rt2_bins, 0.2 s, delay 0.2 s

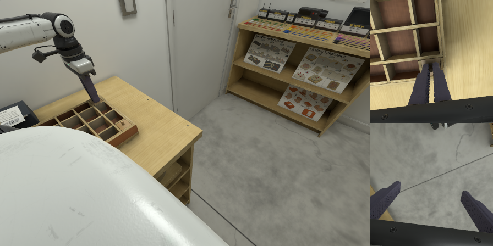R 335 -368 161, 0 0 -100, 53 85 0, 128. L 284 668 69, 1 0 -100, -1 100 0, 8. Base. Head 41 46. Camera 130 53 466, 52 46 -72, 66 -75 0

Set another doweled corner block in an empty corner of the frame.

0 128 128 128 128 128 128 0 128 128 128 128 128 128 206 128 128 128 128 128
